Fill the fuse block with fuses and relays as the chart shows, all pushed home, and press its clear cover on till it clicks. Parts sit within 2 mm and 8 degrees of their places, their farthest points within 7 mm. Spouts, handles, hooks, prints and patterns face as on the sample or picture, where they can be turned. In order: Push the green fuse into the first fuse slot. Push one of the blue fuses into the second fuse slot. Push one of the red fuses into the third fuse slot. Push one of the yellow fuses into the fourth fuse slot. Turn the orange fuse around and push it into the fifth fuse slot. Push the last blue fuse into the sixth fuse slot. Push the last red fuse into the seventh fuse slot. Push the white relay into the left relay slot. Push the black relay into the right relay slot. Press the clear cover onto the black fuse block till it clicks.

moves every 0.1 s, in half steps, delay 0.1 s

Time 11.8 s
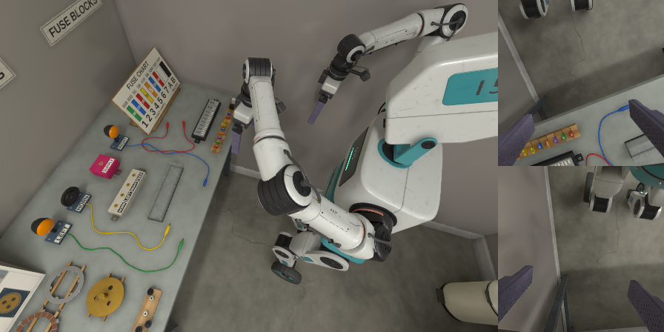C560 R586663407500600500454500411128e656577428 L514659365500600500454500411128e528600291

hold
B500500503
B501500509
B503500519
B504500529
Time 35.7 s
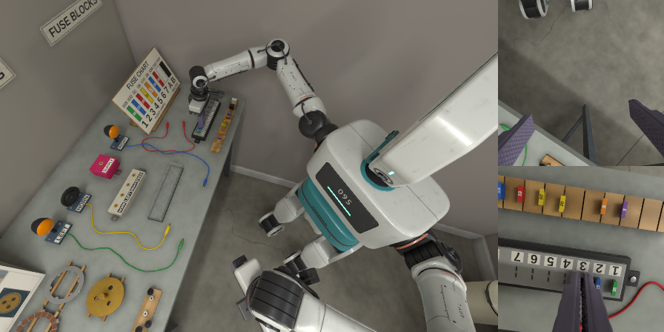C560 R469715420500600500477500403004e539629440 L520659246500600500552500415128e589600219

hold
hold
hold
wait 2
R507490499
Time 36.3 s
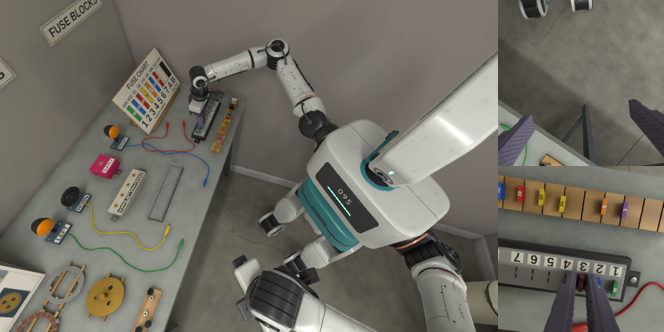C560 R469715420500600500477500403014e539629440 L520659246500600500552500415128e589600219

R519482497e519490506
R540478503e533480510
R561480510
R577492519
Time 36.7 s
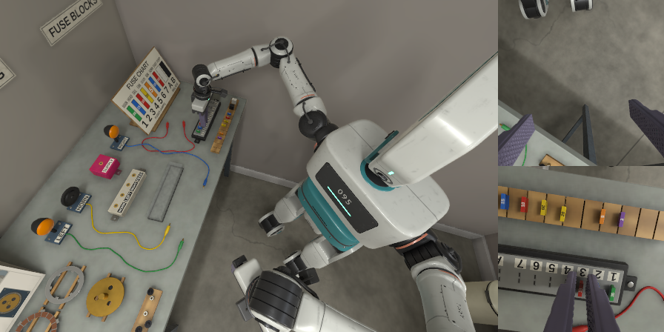C560 R474712420500600500477500403014e544626441 L519659246500600500552500415128e589600219

R583508524
R569522518
R548530506
R529528500
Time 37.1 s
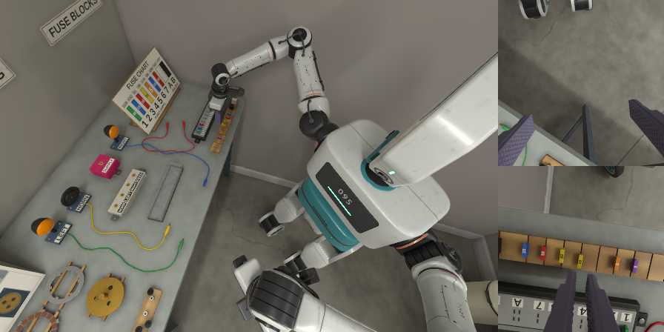C560 R490713424499600500476500403014e557617443 L520659246500600500552500415128e589600219

R516518498
R507508499
R503502499
hold
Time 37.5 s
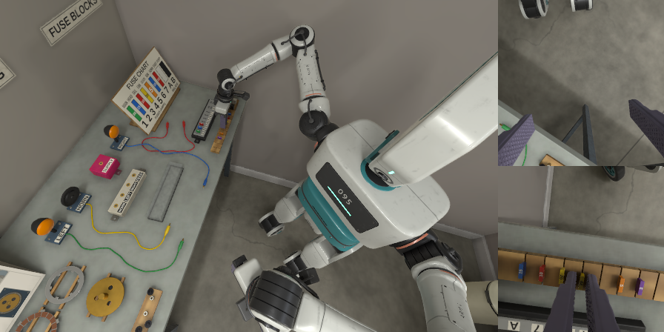C560 R494717424500600500476500403014e559616443 L520659246500600500552500415128e589600219

hold
R500500500500500500486
hold
hold
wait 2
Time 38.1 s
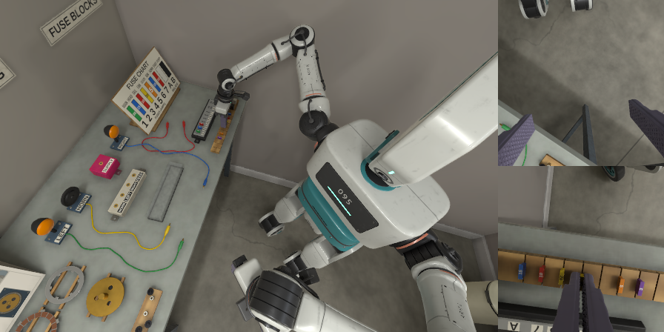C560 R495717424500600500476500403005e559616443 L520659246500600500552500415128e589600219

hold
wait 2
R493486501
R481472503
R459460504
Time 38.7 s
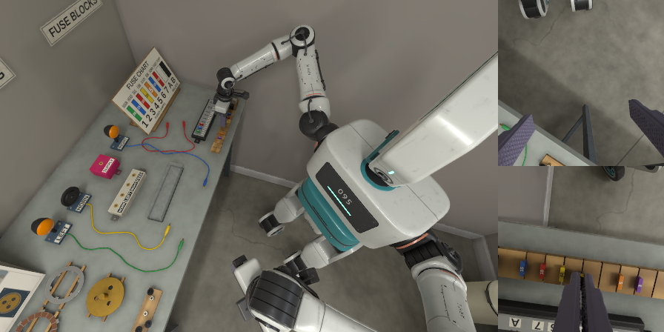C560 R493715424499600500477500403004e559616443 L520659246500600500552500415128e589600219

R437458505
R418476503
R410500501
R429514503
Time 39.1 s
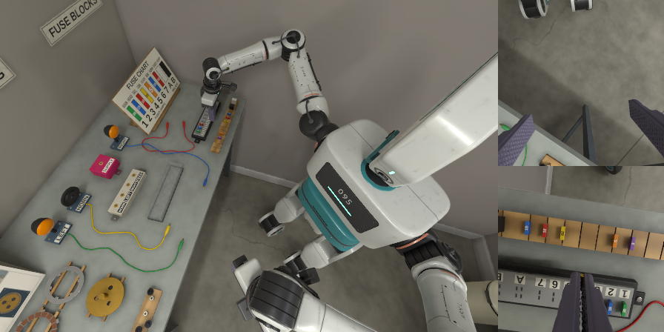C560 R479709425500600500476500403004e551620442 L520659246500600500552500415128e589600219

R456518505
R480512504
R495506502
hold
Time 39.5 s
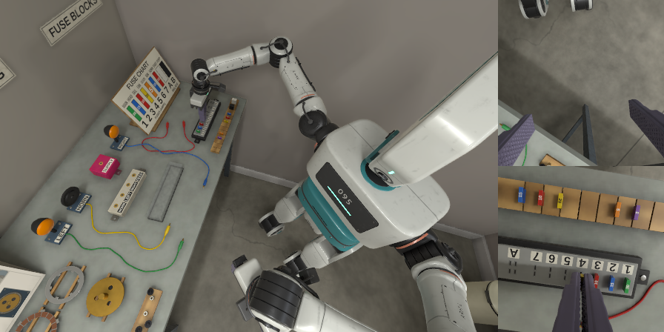C560 R470711426500600500476500403004e542627441 L520659246500600500552500415128e589600219

hold
hold
R500504500
R500508500
R500512500
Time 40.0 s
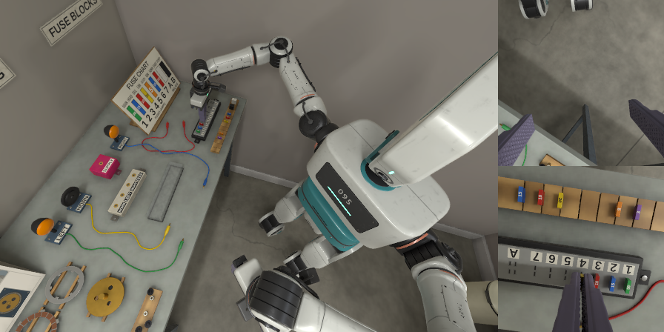C560 R470712426500600500476500403004e542627441 L520659246500600500552500415128e589600219

R500514500
R500522500498498499500
R500530500
R500532500501500498500
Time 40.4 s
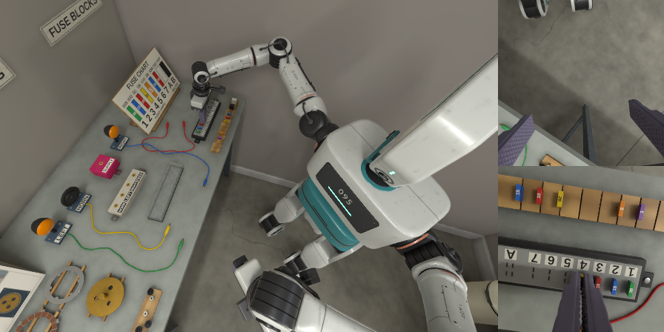C560 R470715426500600499477499403004e541627441 L520659246500600500552500415128e589600219

R500536500
R500538500
R500536500
R500520500
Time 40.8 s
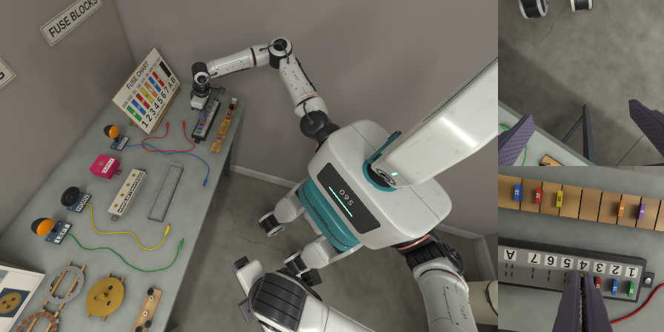C560 R470715426499600500476500403004e541628440 L520659246500600500552500415128e589600219

R500504500
R500502500
hold
hold
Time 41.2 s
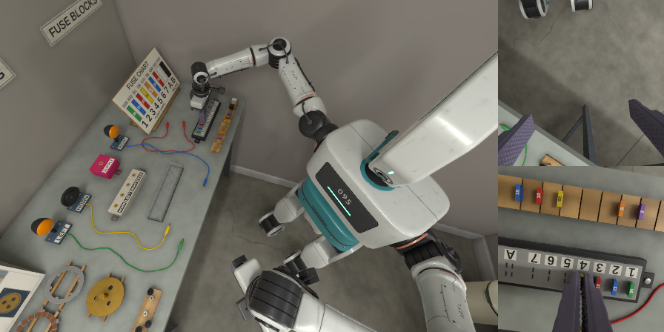C560 R470715426500600500477500403004e541627441 L520659246500600500552500415128e589600219

hold
R500500500500500500510
hold
hold
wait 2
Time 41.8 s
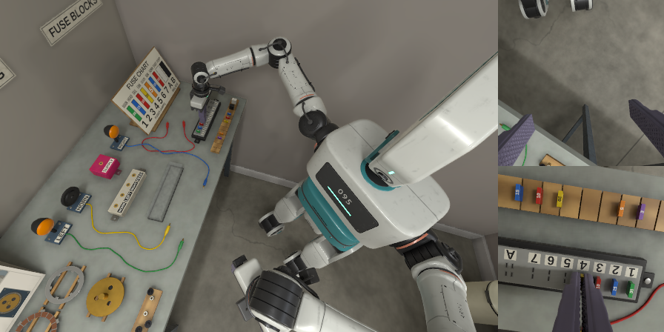C560 R470715426500600500477500403012e541627441 L520659246500600500552500415128e589600219

hold
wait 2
R508492497
R518484493
R538478480e530478507
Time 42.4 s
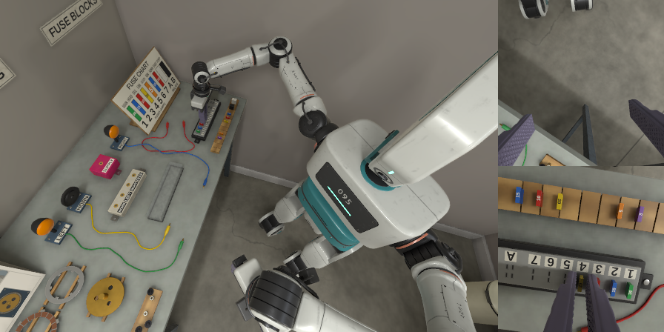C560 R471714425500600500477500403014e542627441 L519659246500600500552500415128e589600219

R555482465e540474509
R566494451
R567508443
R559524456
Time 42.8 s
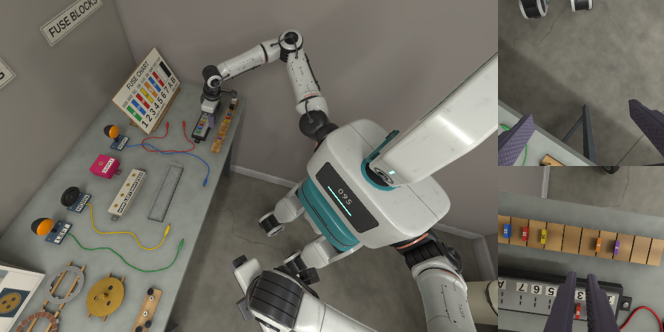C560 R484711416500600501477500403014e549621442 L520659246500600500552500415128e589600219

R545530474
R527528488
R516520494
hold
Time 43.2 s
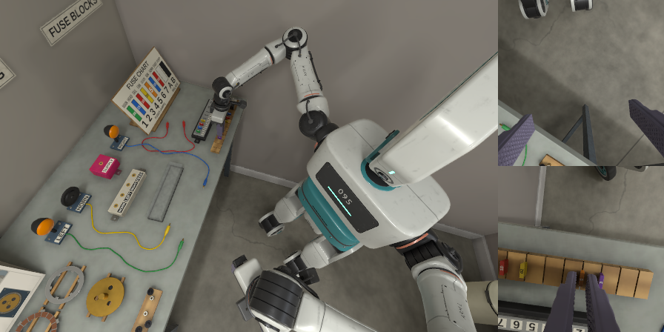C560 R492717411500600500477500403014e553618442 L520659246500600500552500415128e589600219

R502502501
hold
hold
R500500500500500500486
hold
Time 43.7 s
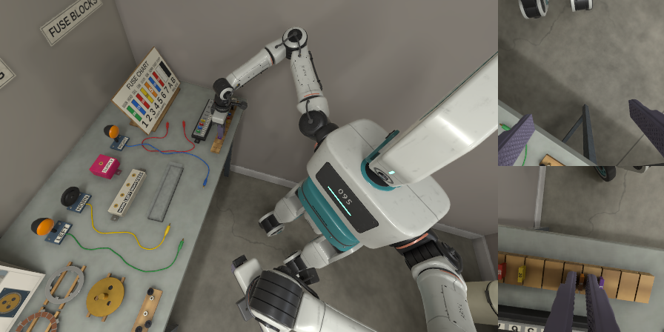C560 R493717411500600500477500403014e553618442 L520659246500600500552500415128e589600219

hold
hold
hold
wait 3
R497488501
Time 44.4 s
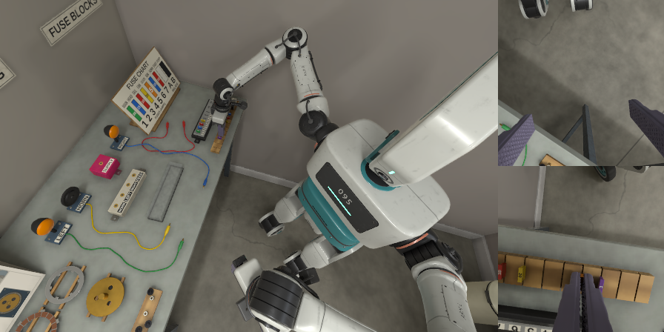C560 R493717411500600500477500403004e553618442 L520659246500600500552500415128e589600219

R493474501500504500500
R488466508500522500500
R484466512500544500500
R484474517500568500500
